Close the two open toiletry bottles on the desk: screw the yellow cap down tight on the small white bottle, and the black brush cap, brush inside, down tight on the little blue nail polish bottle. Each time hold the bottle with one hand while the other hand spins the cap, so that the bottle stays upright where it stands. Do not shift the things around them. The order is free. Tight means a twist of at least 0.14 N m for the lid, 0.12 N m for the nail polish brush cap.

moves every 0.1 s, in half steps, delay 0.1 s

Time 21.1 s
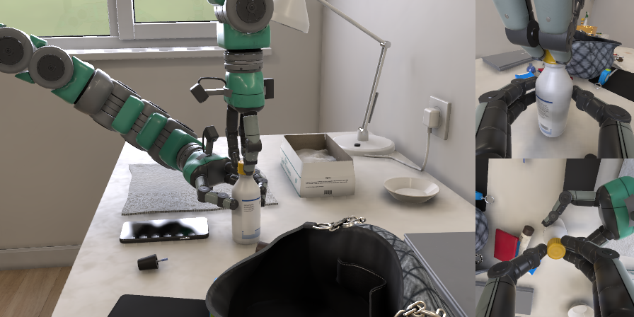C518 R504564441500600499492501600018t500482645i512516646m488518646e447471426 L504581442559517421420500440039t500528645i512472646m488471647e411531494

R500502500500592500500
R502502499500592500500
R502502499499592498500
R500502500500592500500
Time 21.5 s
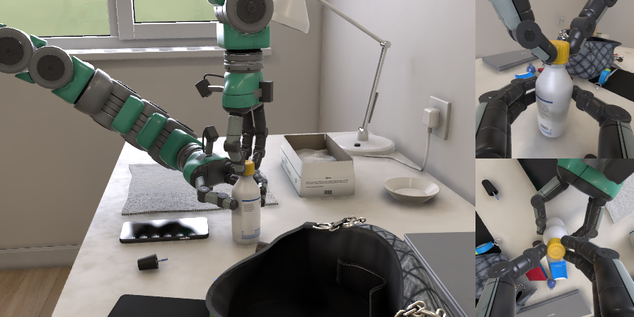C518 R504564441500600500554500584018t500482645i512516646m488518646e447471426 L504581441559517421420500440039t500528645i512472646m488471647e411531494

R500502500500592500500
R500502500500594500500
R502502499498594501500
R502502499500594500500
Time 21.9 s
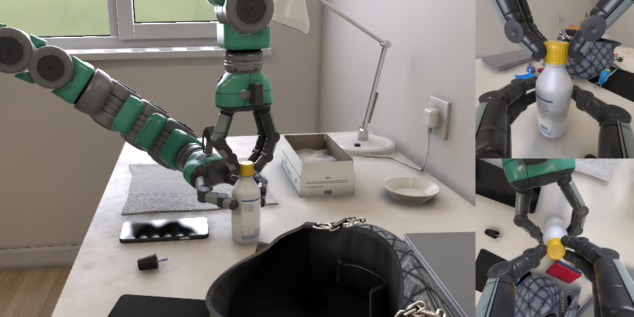C518 R504564441500600499594500533018t500482645i512516646m488518646e447472426 L504581441559518421420500440039t500528645i512472646m488471647e411531494

R500502500500592500500
R500502500500592500500
R500502500500592500500
R500502500500594500500
